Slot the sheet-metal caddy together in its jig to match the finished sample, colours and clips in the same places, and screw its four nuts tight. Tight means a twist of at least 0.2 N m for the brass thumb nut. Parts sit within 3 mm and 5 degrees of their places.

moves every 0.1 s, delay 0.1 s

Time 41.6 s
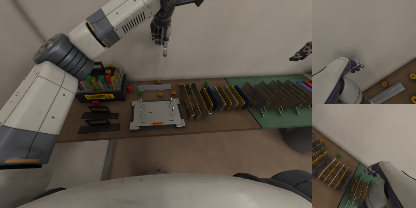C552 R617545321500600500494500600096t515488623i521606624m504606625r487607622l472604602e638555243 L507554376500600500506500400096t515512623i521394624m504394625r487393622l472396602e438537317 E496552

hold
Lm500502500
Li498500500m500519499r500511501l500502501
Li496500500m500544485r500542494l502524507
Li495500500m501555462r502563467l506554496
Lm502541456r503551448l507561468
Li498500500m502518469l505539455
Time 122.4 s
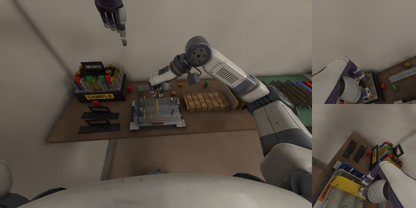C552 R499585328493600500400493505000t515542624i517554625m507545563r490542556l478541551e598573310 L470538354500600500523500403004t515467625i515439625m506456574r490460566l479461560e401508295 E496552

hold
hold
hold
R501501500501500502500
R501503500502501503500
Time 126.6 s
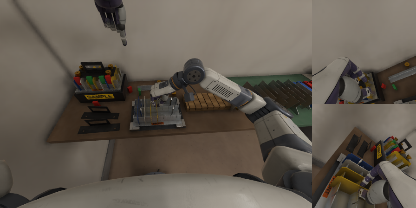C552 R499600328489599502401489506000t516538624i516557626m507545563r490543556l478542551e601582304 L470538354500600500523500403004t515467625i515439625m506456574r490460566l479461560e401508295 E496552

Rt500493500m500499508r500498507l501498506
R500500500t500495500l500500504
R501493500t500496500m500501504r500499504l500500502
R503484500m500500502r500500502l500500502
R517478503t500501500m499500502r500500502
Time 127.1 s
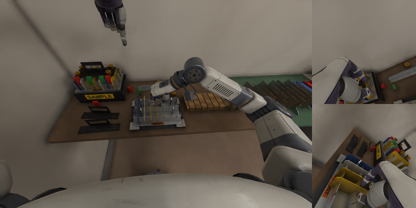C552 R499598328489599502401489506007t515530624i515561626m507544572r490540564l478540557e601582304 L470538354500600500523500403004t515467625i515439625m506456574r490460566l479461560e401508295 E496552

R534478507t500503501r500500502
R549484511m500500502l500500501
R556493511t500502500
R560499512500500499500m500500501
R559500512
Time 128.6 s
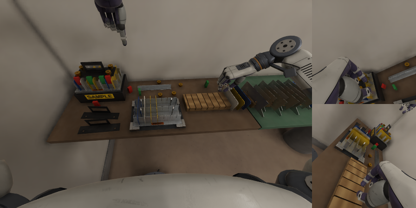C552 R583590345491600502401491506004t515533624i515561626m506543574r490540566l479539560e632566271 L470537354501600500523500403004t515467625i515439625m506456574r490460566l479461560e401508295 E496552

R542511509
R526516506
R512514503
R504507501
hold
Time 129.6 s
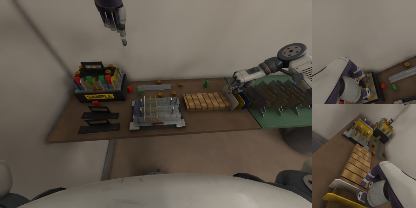C552 R600599348492600501400492505004t515533624i515561626m506543574r490540566l479539560e631567271 L470538354500600500523500403004t515467625i515439625m506456574r490460566l479461560e401508295 E496552

R500508500500500500500
Rt500504500i501495500
hold
Rt500504500i501494500
Rt499504500i500494500
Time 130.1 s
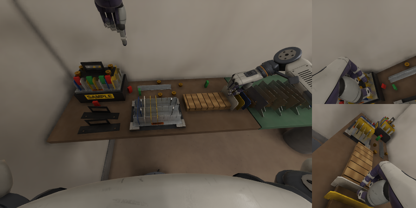C552 R600602348493600500400493505000t516536624i516556626m506543574r490540566l479539560e631568271 L470537354500600500523500403004t515467625i515439625m506456574r490460566l479461560e401508295 E496552

Rt499504500i500495500
Rt499504500
Rt501502499i501496499
Rt501506497i501493497m500500498r500500499l500500499
Rt502511496i502489496m500500497r500500497l500500497
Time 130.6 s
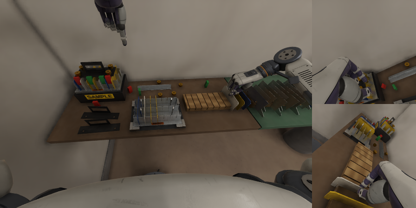C552 R600601348493600500400493505000t515538625i517552626m506543574r490540566l479539560e631568271 L470537354500600500523500403004t515467625i515439625m506456574r490460566l479461560e401508295 E496552

Rt501512496i502488496m500500497l501500497
Ri502489496m500500497r500500497
Rm500500497r500500497l501501497
R500498500m500500497
R500490500m500500497r500500497l500500498
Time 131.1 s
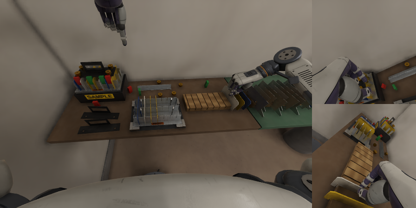C552 R600602348493600500400493505000t515539624i517551626m506544569r490540562l479539555e631568271 L470537354500600500523500403004t515467625i515439625m506456574r490460566l479461560e401508295 E496552

R500479500m500500497r500500497l500500498
R500464500
R497453500m500500497r500501498l500501498e498488509
R486451497
R472456494
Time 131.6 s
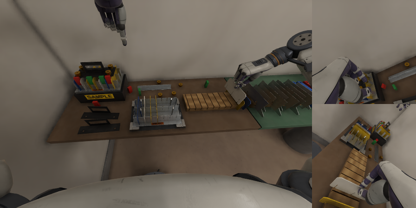C552 R599586348493600500400493505000t515539624i517551625m506544565r491540558l479540552e631565274 L470538354500600500523500403004t515467625i515439625m506456574r490460566l479461560e401508295 E496552

R456471491t502511496m500501498r499501499l500501499
R446486488
R441496487
R441498487r500501499l500501499e495503509
R441500487e493504512
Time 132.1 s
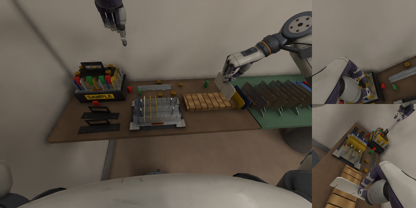C552 R574575343493600500400493505000t515539624i517551626m506545563r490541557l478541551e629564278 L470538354500600500523500403004t515467625i515439625m506456574r490460566l479461560e401508295 E496552

R441500487e491505515
R440500487
R441499488
R441500488
R441500488
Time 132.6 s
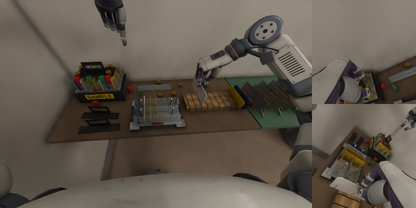C552 R543575336493600500400493505000t515539624i517551626m506545563r490542556l478542551e623567287 L470538354500600500523500403004t515467625i515439625m506456574r490460566l479461560e401508295 E496552

R441500487
R442501487
R444508487e470504527
R451517489e473506521
R469524493
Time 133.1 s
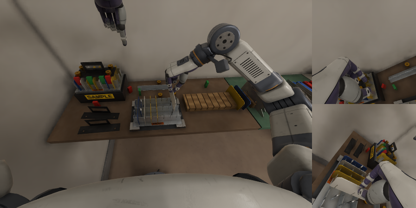C552 R513578329493600500400493505000t515539624i517551626m506545563r490542556l478542551e608570303 L470538354500600500523500403004t515467625i515439625m506456574r490460566l479461560e401508295 E496552

R486526497
R498516500
R501506500
hold
hold
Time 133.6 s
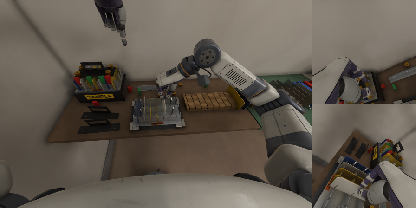C552 R506586328493600500400493505000t515539624i517551626m506545563r490542556l478542551e603574305 L470538354500600500523500403004t515467625i515439625m506456574r490460566l479461560e401508295 E496552

hold
R500501500501500502500
R500503500502501503500
R500504500
R499505499
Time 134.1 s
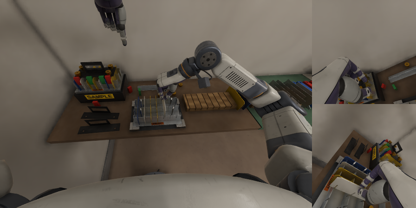C552 R506587328490600502401490506000t515539624i517551626m506545563r490542556l478542551e605575304 L470538354500600500523500403004t515467625i515439625m506456574r490460566l479461560e401508295 E496552

R499505500
R500505500
R501505500
R500505500
R500505500
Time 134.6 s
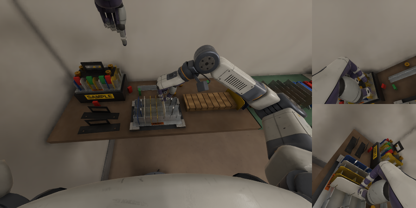C552 R506590328490600502401490506000t515539624i517551626m506545563r490542556l478542551e605576303 L470538354500600500523500403004t515467625i515439625m506456574r490460566l479461560e401508295 E496552

R500505500
R500505500
R500505500
R500505500
R500505500
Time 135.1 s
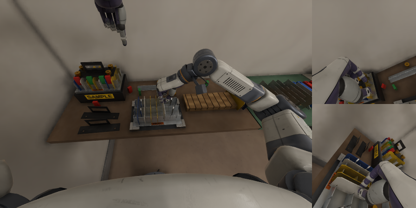C552 R506592328490600502401490506000t515539624i517551626m506545563r490542556l478542551e606578302 L470538354500600500523500403004t515467625i515439625m506456574r490460566l479461560e401508295 E496552

R500505500
R500505500t503512496r500501500
R500505500
R500505500
R500505500
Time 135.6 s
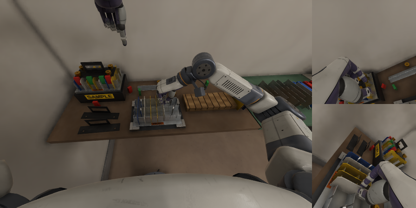C552 R506595328490600502401490506000t516539624i517551626m506545563r490543556l478542551e606579302 L470538354500600500523500403004t515467625i515439625m506456574r490460566l479461560e401508295 E496552

R500505500
R500505500
R500505500
R500505500
R500505500
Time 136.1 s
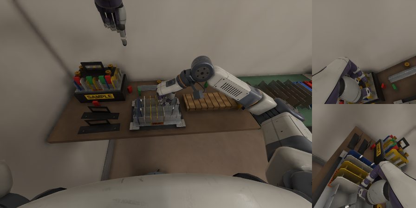C552 R506598328490600502401490506000t516539624i517551626m506545563r490543556l478542551e606580301 L470538354500600500523500403004t515467625i515439625m506456574r490460566l479461560e401508295 E496552

R500505500
R500505500
hold
R500500500
hold
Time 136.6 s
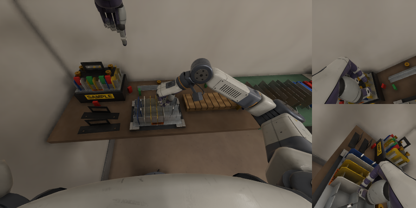C552 R506600329490599502401490506000t516540624i517551626m506545563r490543556l478542551e606581300 L470538354500600500523500403004t515467625i515439625m506456574r490460566l479461560e401508295 E496552

hold
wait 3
Rt502510496i501490496
Rt501504499i501496499
Rt500499500i500501500
Rt500497500i500502500
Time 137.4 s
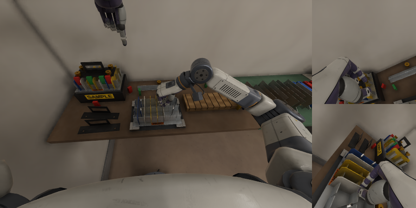C552 R506600328490600502401490506000t516539624i517552626m506545563r490543556l478542551e606581300 L470538354500600500523500403004t515467625i515439625m506456574r490460566l479461560e401508295 E496552

Rt500495500i499505500
Rt500494500i498513501m500499504r500498502l500499501
Rt500493500i498515500m500499506r500499504l501498505
Rt500493500i499509499m500500507l500498504
Rt499494501i500500499m500500506r500499506l501498504
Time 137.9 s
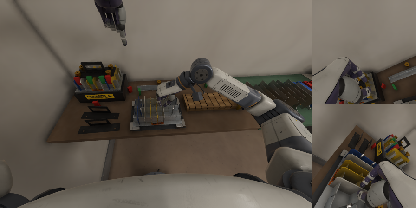C552 R506600328490600502401490506003t516534624i515561626m506544566r490541558l478541552e606581300 L470538354500600500523500403004t515467625i515439625m506456574r490460566l479461560e401508295 E496552

R501494500m500500505l500499505
R502485500m500499503r500499505
R514479502501500500500t500503500m500500502r500500502
R530478505502501500500t500505500r500500502
R546484508502501500500
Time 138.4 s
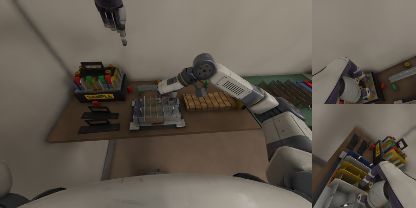C552 R508594329490600503401490506008t515528625i516561626m506543573r490540565l478539559e608579300 L470538354501600500523500403004t515467625i515439625m506456574r490460566l479461560e401508294 E496552

R554491509502500500500t500503500m500500501
R558497510503500499500
R559500511503500499500
R559500511502500499500
R558500510502500499500
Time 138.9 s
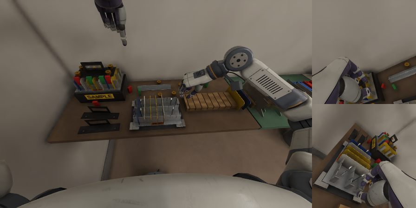C552 R536590334491599508401490506003t515533625i516561626m506543574r490540566l478539559e624573284 L470538354501600500523500403004t515467625i515439625m506456574r490460566l479461560e401508295 E496552

R558500511503500499500
R558501511503500499500e517482469
R558501510503501499500
R557500510503501499500
R558500510502500499500
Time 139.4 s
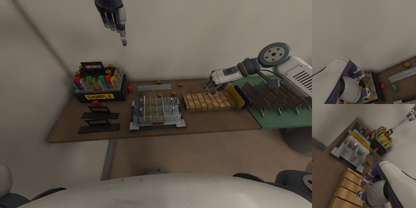C552 R566590339492599513401491506003t515533625i516561626m506543574r490540566l478539559e633564267 L470538354501600500523500403004t515467625i515439625m506456574r490460566l479461560e401508295 E496552

R558500511502500499500
R557501511503500499500
R558501510503500499500
R557502510503500499500
R554505510502500499500
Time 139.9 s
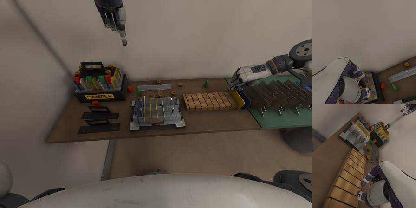C552 R597590345492598518401491506003t515533625i516561626m506543574r490540566l478539559e636560260 L470538354501600500523500403004t515467625i515439625m506456574r490460566l479461560e401508295 E496552

R542511508502501499500
R526516505
R513514502
R504507501
hold
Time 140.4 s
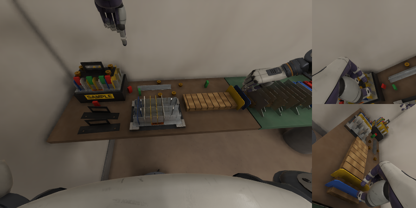C552 R616595348493598521401491507003t515533625i516561626m506543574r490540566l478539559e635561261 L470538354500600500523500403004t515467625i515439625m506456574r490460566l479461560e401508295 E496552

hold
hold
hold
R500506501501499499500
R499512502501498499500
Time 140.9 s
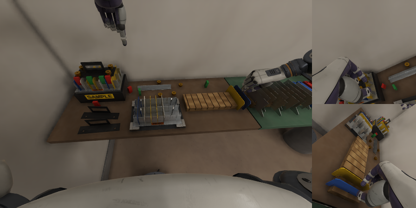C552 R616596348493598521401492506003t515533625i516561626m506543574r490540566l478539559e635562261 L470538354500600500523500403004t515467625i515439625m506456574r490460566l479461560e401508295 E496552

R499515502
R500513501
R500508500
hold
hold
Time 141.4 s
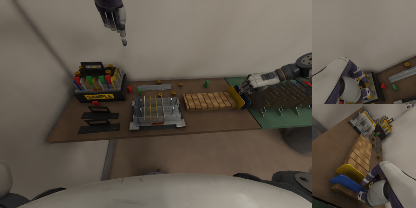C552 R616602349494597522400492505003t515533625i516561626m506543574r490540566l478539559e635563262 L470538354500600500523500403004t515467625i515439625m506456574r490460566l479461560e401508295 E496552

Rt500505500i501495500
hold
Rt500505500i501495500
Rt500505500i500495500
Rt500505500i500495500
Rt500504499i500496499
